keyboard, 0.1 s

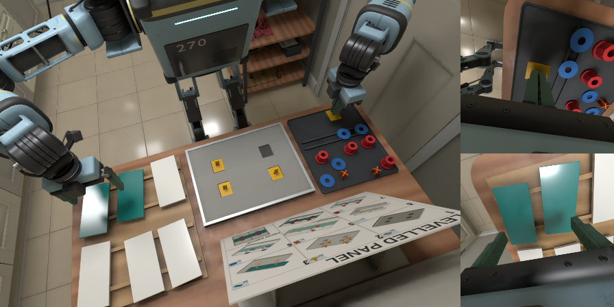R -384 593 243, 1 100 -1, 96 0 29, 110. L 276 640 511, 0 100 -1, 27 -1 -96, 1. Base. Camera 701, -6 86 50, 100 7 0

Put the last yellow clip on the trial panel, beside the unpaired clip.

L> a19 r3 s9 x1
